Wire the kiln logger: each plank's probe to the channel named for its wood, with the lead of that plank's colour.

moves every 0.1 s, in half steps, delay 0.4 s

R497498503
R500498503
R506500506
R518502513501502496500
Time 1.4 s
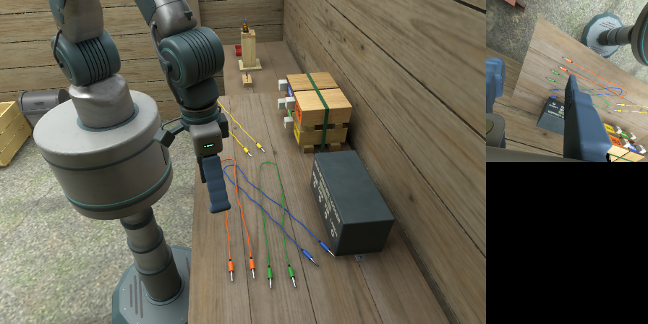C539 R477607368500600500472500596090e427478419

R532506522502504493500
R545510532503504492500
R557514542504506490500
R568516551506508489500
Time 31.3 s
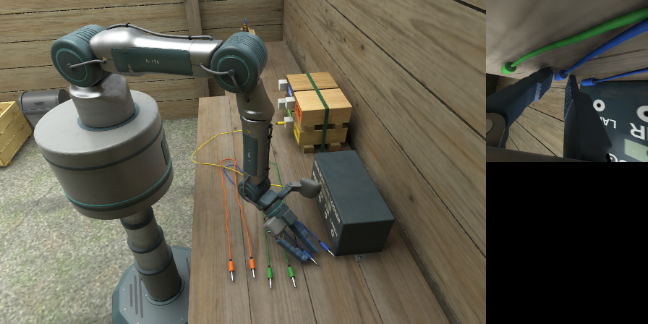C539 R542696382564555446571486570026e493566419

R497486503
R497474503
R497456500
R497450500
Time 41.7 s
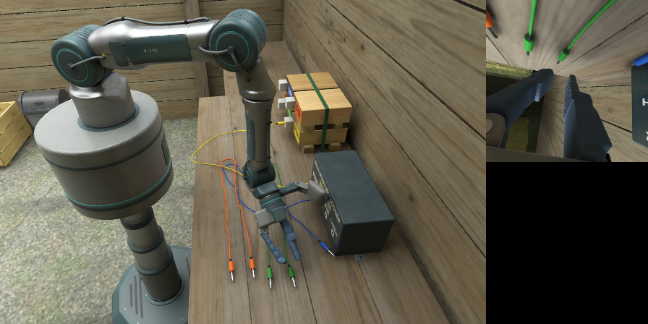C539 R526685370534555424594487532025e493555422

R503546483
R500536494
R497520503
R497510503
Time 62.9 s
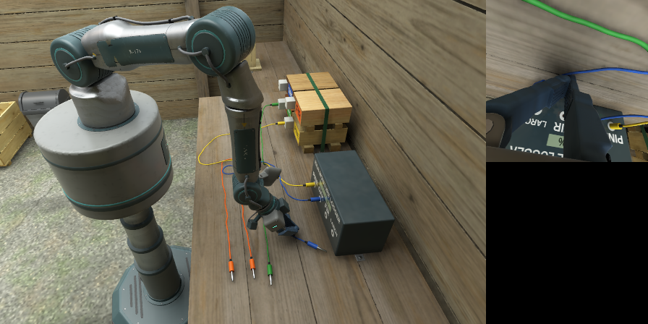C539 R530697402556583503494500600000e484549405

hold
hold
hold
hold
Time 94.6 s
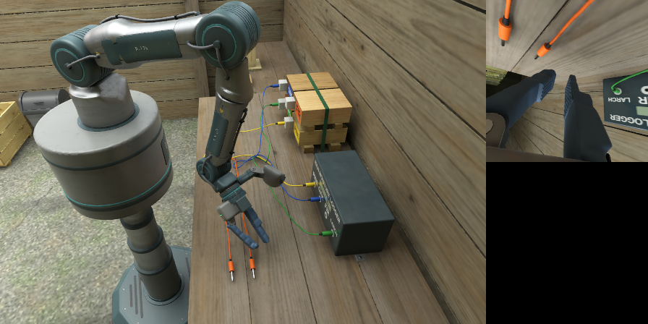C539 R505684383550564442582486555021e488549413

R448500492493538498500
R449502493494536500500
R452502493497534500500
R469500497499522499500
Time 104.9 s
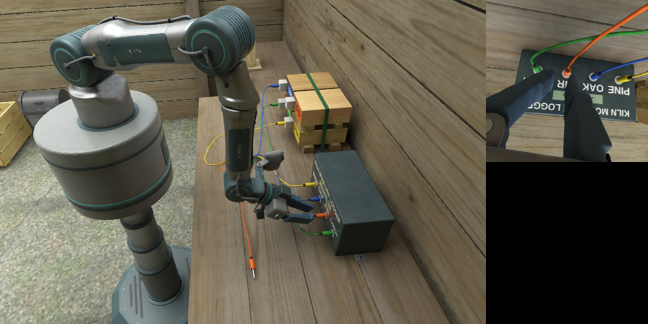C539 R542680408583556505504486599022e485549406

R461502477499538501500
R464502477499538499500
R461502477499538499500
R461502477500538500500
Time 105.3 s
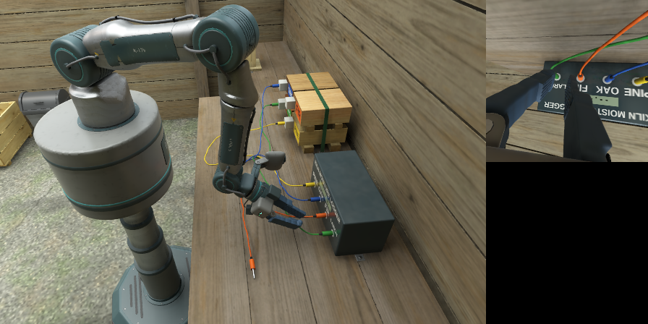C539 R535681402581556483530486594022e488550411

R461500477500538500500
R461502477500538500500
R461502477497538500500
R462502478497536500500
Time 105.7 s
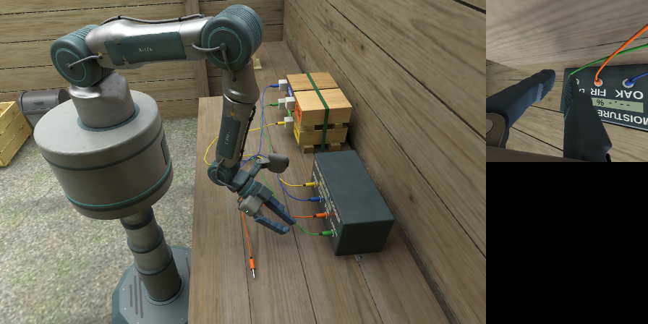C539 R527682397573556461555486582022e491551418

R461502479500536500500
R459502478500538500500
R459502478500538500500
R458502479500538500500
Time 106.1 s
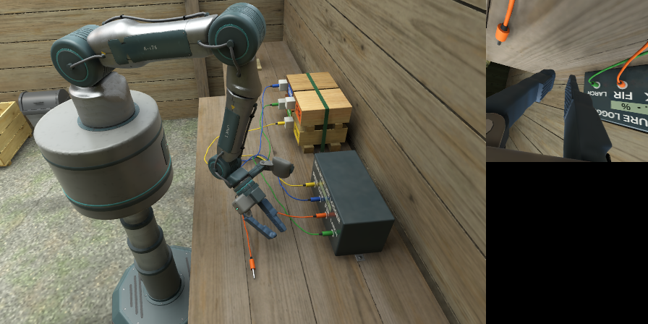C539 R519683391559556442575486564022e493552425

R458502479499538501500
R458502479499538501500
R459502481500538500500
R461500482500534500500
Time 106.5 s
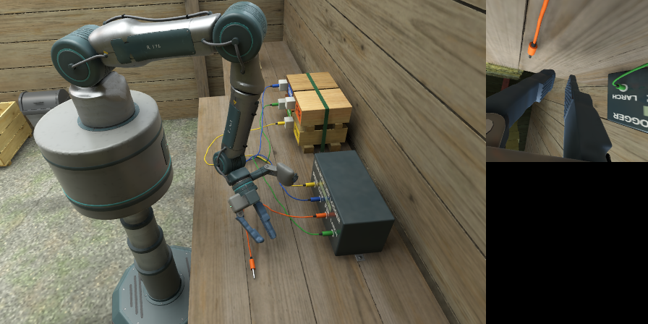C539 R510684386542556429590486541022e494553430

R473500490500520500500
R489498497500508500500
hold
hold
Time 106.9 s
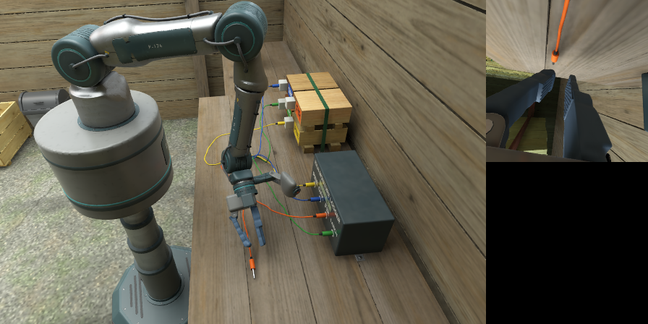C539 R502685381520556420598486515022e495553432

R502522484499496499500
R503546469
R500548475
R499534493499498499500
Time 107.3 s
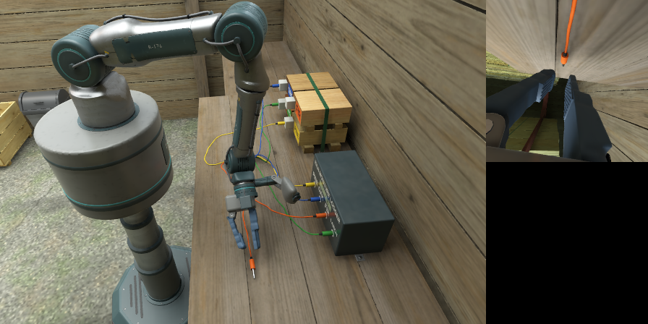C539 R499685380512557418599487505022e495553432

R499520504
R497512503
R497504500
hold
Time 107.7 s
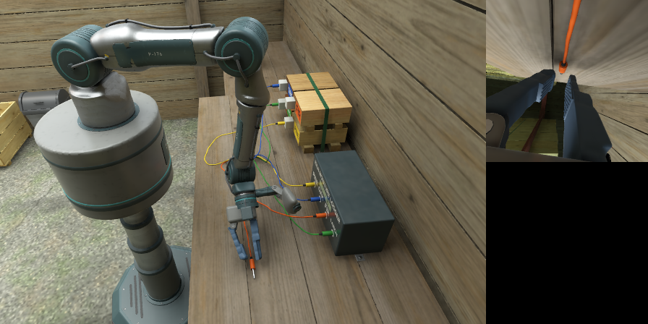C539 R499693375513556418599486506022e495561427

R499500501500500500478
hold
hold
hold
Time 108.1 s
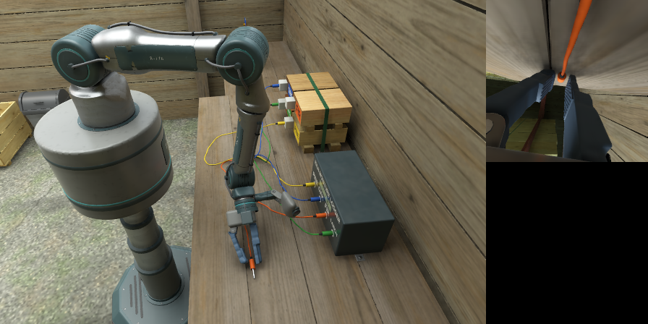C539 R499696375514555418599486507022e495565427

R499496501
R499486501
R499474501
R497458500
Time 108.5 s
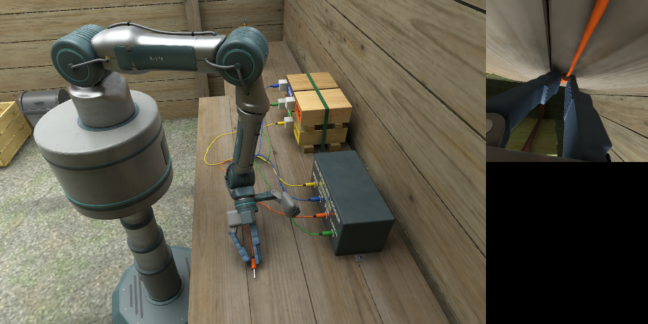C539 R499696376514555418599486507012e495566427

R497450500
R496464501
hold
R499496501
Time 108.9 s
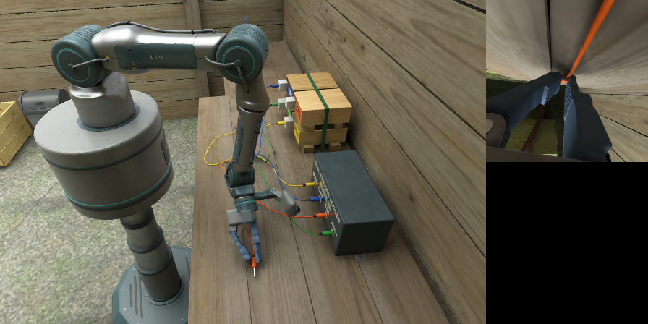C539 R500695376514556418599486508011e495563427

hold
R500496506500498500500
R505488534500488500500
R511478567500478500500
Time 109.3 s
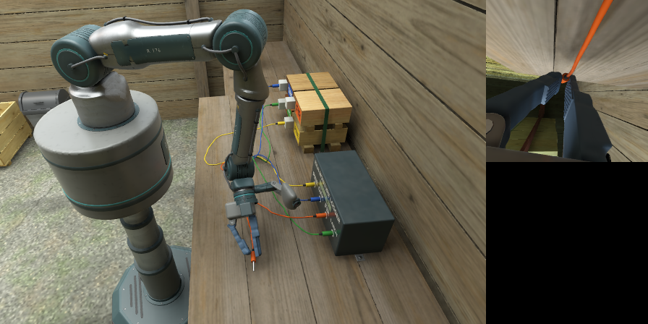C539 R499687376514556418599486507011e494556427

R514468592500470500500
R516466604500466500500
R519466606500464500500
R521466608500464500500
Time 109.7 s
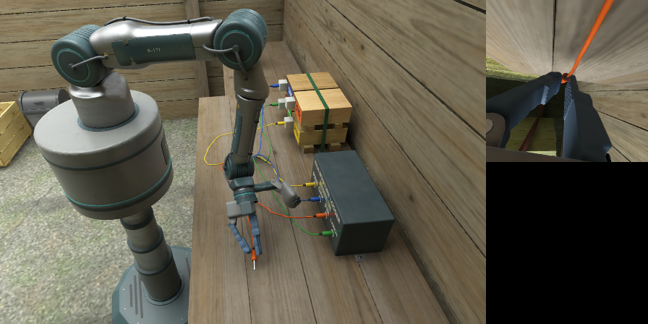C539 R500687378517556419598486511011e495556430

R521466608500464500500
R518466608500464500500
R518464608500464500500
R519466609500464500500
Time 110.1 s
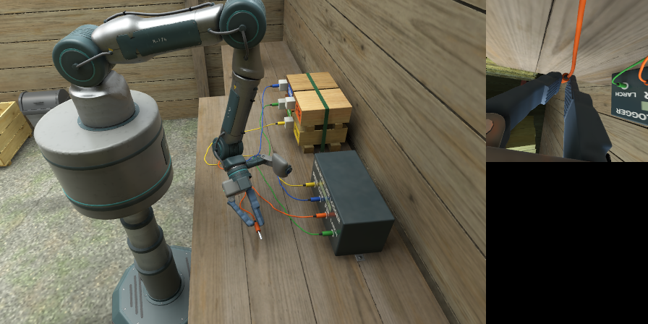C539 R504680399536556425593486534011e496551447

R519466609500464500500
R518466611500464500500
R518466611501464499500
R518466608501464499500
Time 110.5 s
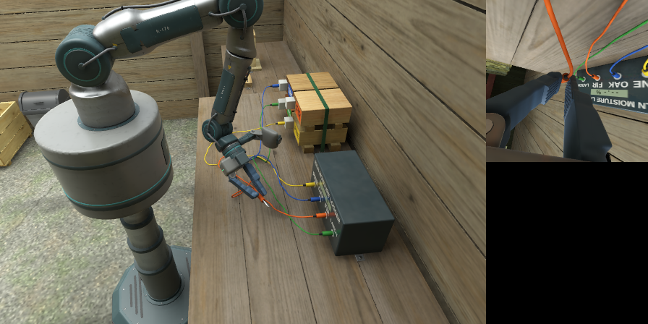C539 R508673423554556437580487558011e494545467

R518466608500464500500
R518466608500464500500
R518466611500462500500
R516464609501462501500
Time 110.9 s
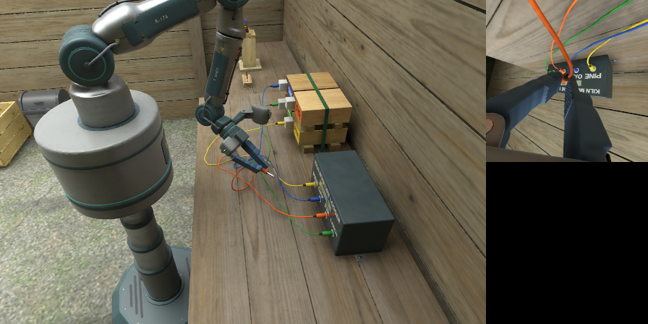C539 R512666447569555454562487577011e487538484

R515466608503464500500
R515466608501464499500
R516466609500464500500
R516464609501464501500
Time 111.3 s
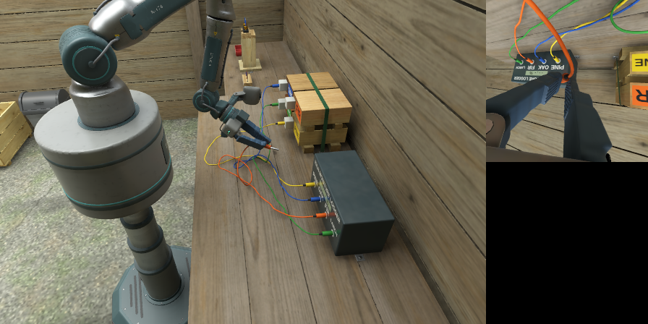C539 R516659471579555474539487591011e479530495

R515466605501464501500
R512468596501466499500
R511472581501472499500
R509478561501478501500
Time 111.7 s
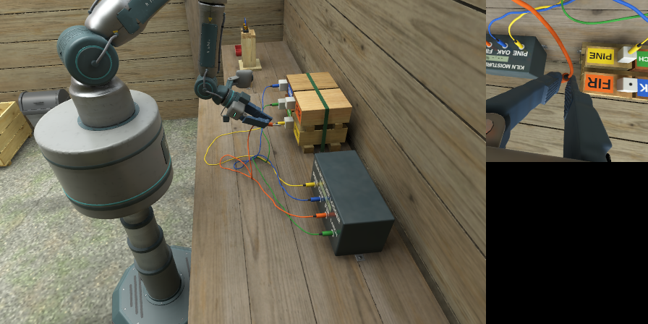C539 R519652495583555495514487598011e470522501

R505486534501486501500
hold
hold
hold
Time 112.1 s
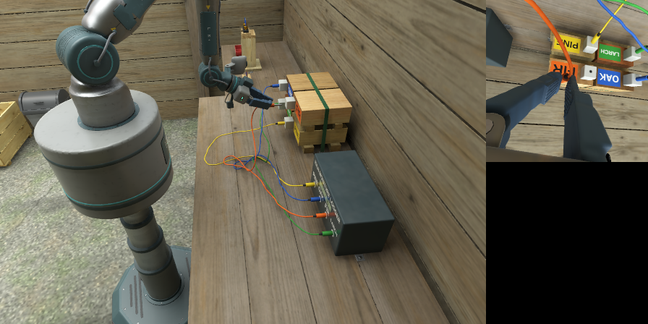C539 R521646516582555515491487599011e465515503

hold
hold
R499498496
R497498494
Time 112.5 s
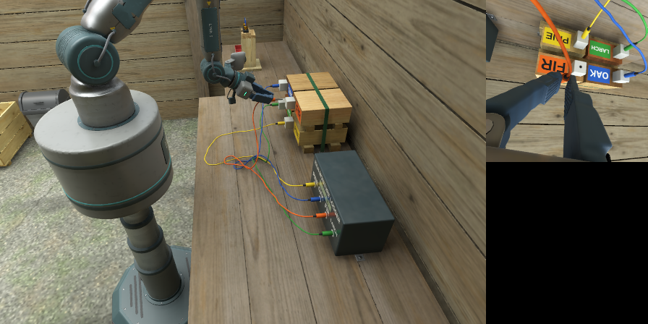C539 R522645520581556520485487598011e464514502

hold
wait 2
R504522527
R509548555
R511562570
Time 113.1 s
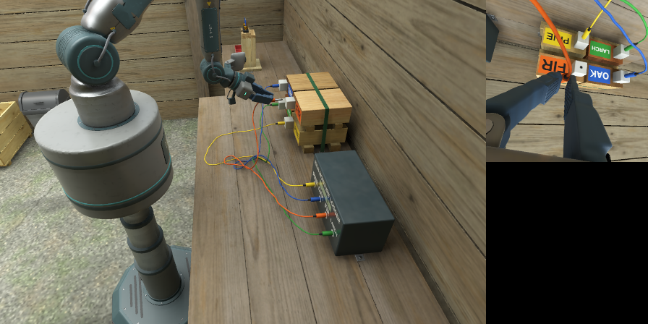C539 R522645520581556520485487598011e464514502

R510554565501500499500
R513530540
R518508510
R523496498
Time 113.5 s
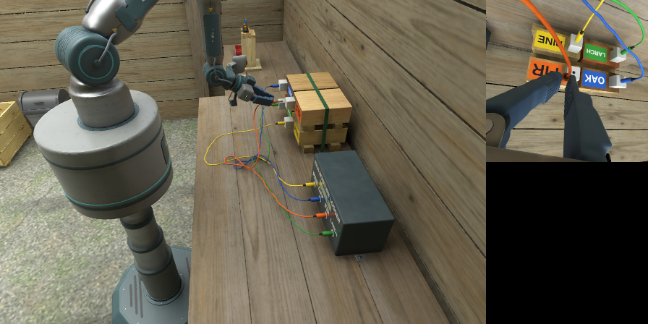C539 R524652528581556520485487598011e464519507

R526496498
R527498499
R527498499
R526496498
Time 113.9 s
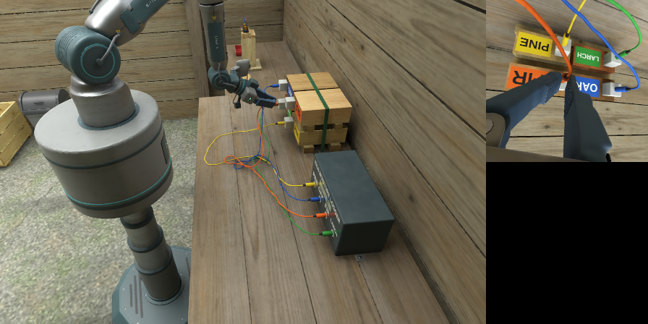C539 R527658535581555520485486598011e465528513

R527496499
R528498498
R524498499
R518498499
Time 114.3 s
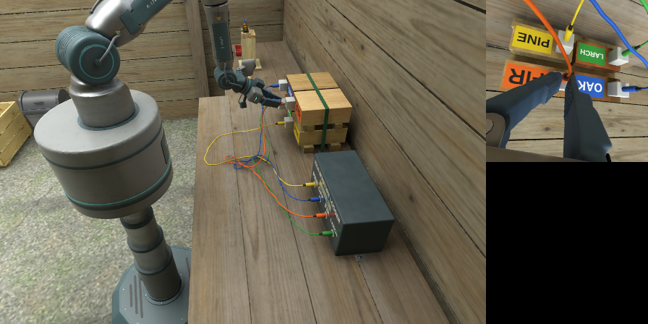C539 R532658536581555520485486598011e467528511

hold
hold
R507496499
R497496497
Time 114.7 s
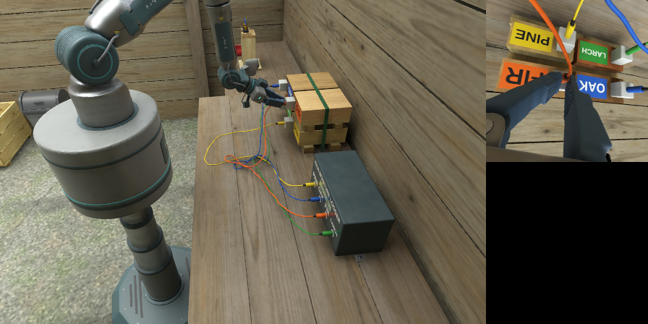C539 R535658536580556520485486598011e468529510

hold
R497496497500500497511
R499496496
R501498496
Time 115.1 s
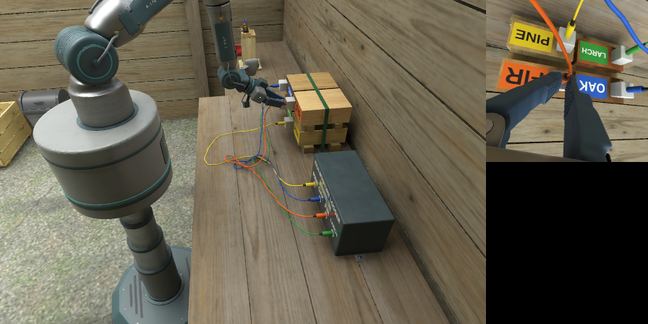C539 R535658536580556520485486598011e468529510

hold
hold
hold
hold
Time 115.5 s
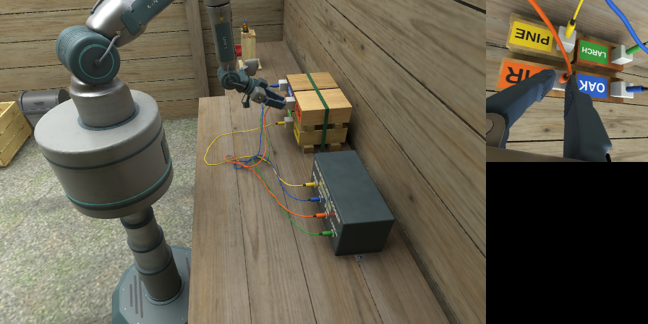C539 R535658536581555521484486598022e468529510

hold
R479474495
R456450495499500501500
R435432496494500503500
R427428496490500504540
R424426493489500505540
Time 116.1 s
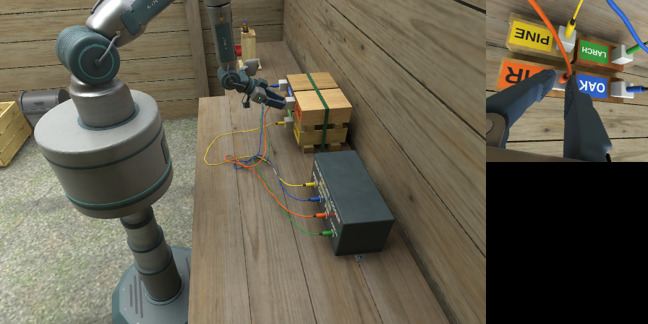C539 R535658536581555521484486598022e468529510

R425428492489500508540
R428432492489500508540
R431436492489500505540
R441446493491500505527
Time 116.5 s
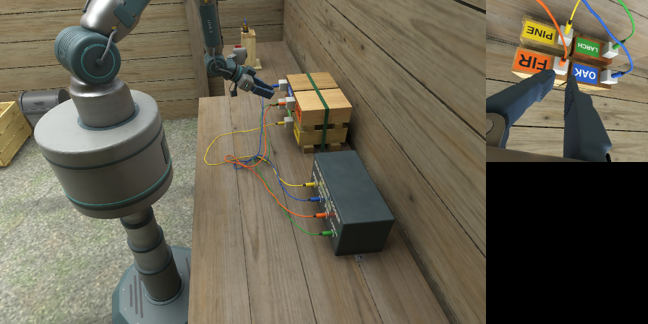C539 R521644535580558518485491598022e458515510

R455458493493500504500
R476476495
R492490497
hold
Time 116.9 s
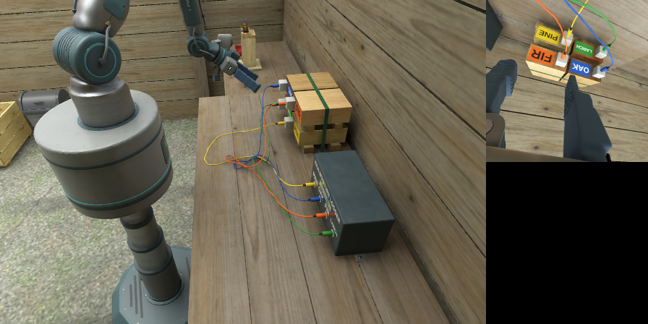C539 R507630533577563513484498599089e443499507

hold
hold
hold
hold
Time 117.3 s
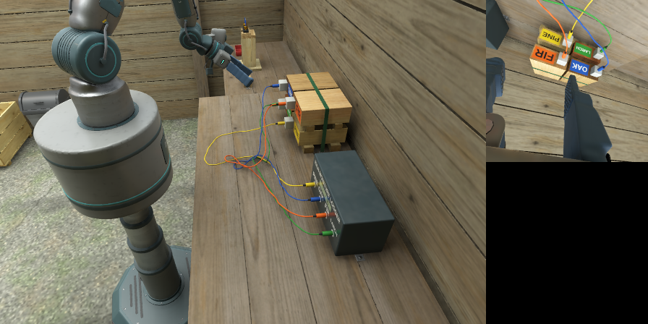C539 R502626533576564512484500599090e437493504

hold
hold
hold
hold
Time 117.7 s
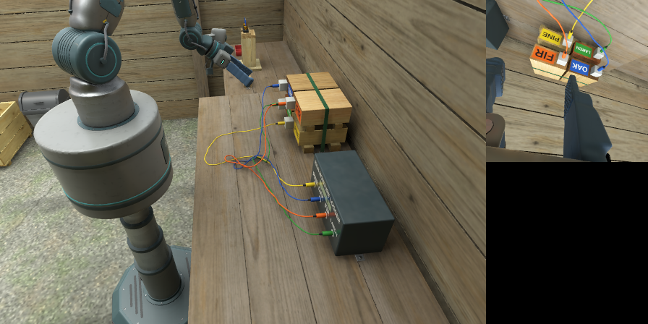C539 R502626533576564512484500599090e437493504

hold
hold
hold
hold
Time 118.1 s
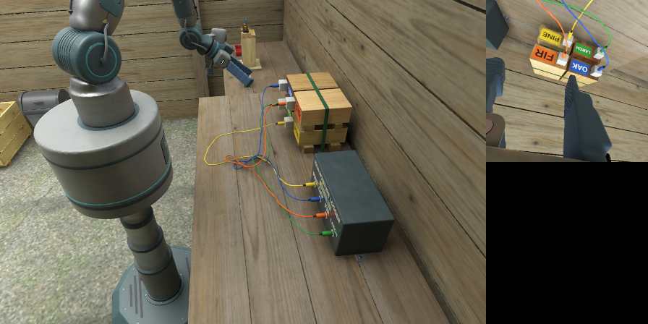C539 R502626533576564512484500599090e437493504

done
